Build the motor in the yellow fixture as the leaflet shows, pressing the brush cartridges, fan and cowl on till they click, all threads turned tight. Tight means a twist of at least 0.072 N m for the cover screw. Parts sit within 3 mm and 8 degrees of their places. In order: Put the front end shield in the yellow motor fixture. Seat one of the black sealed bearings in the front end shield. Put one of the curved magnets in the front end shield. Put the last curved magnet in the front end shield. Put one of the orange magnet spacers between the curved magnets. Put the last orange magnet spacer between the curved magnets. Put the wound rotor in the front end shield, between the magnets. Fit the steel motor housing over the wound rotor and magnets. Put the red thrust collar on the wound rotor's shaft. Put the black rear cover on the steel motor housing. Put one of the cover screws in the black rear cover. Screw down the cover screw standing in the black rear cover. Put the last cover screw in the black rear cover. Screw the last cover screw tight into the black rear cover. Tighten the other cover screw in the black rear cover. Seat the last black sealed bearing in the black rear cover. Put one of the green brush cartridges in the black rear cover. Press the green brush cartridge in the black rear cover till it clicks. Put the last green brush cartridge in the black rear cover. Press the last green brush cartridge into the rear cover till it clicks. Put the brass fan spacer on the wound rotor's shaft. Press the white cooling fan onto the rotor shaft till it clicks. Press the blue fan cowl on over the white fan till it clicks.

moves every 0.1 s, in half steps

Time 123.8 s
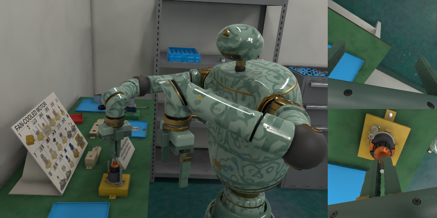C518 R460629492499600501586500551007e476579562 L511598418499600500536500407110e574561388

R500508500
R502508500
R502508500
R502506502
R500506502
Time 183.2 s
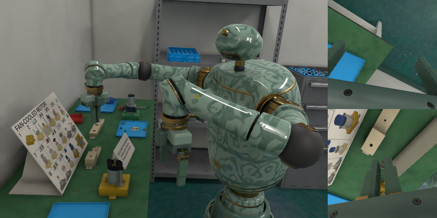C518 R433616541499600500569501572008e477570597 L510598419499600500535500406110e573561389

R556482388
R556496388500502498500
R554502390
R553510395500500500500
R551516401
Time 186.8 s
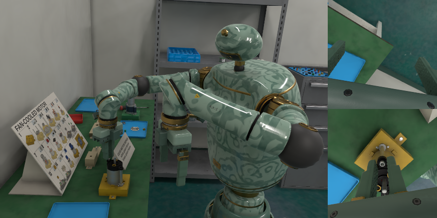C518 R453633499500600500558500582016e475581567 L510598419499600500535500406110e573561389

R500498500500388500500
R500498500500386500500
R500498502502384498500
R502498502502384498496
R500498500500386500500
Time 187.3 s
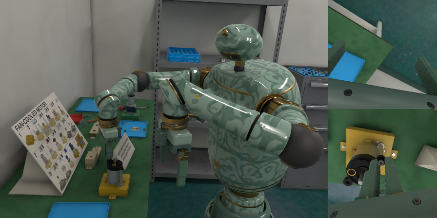C518 R453633499500600501450500587010e475575567 L510598419499600500535500406110e573561389

R500500500500386500500
R500498500500384498500
R502498500500384498500
R502498500500384500500
R502500502500386500503e500492500
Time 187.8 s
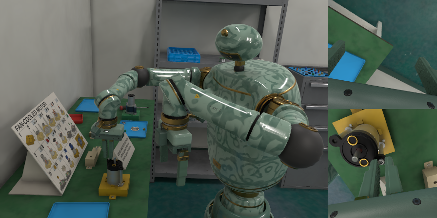C518 R453633498500600500400500499010e475570567 L510598419499600500535500406110e573561389

R500498500500386498503
R500498500500384498494
R500498500500384500500
R502500502500386500495
R502498502502384500500
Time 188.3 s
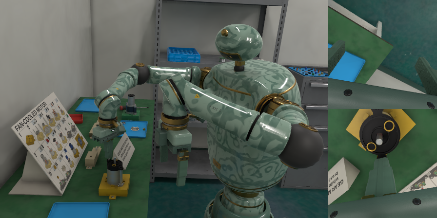C518 R453633498500600500451500413000e475567566 L510598419499600500535500406110e573561389

R502498500502388498500
R500498500500398498500
R500500500500414500500
R500504502500448500500
R502508500500480500500
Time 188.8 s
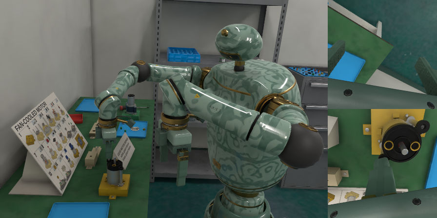C518 R453634498500600500530500404000e476564565 L510598419499600500535500406110e573561389

R500512500
R500514502500506500500
R500516502500534500500
R500516502500566500500
R500516500500592500500
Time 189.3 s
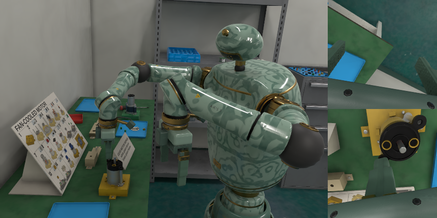C518 R453634498500600500508500400000e476565566 L510598420499600500535500406110e573561389

R500516500500608500500e498524500
R500516500500614500500e497530503
R500516500500614500500e498524502
R500516500500616500500e498522502
R500516498500616500500
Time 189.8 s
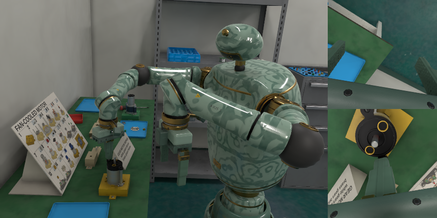C518 R453634498500600500421500439000e475569566 L510598420499600500535500406110e573561389

R498516498500614500500
R498516498500614500500
R498516500500614502500
R500516500500616502500
R498516500500614502500
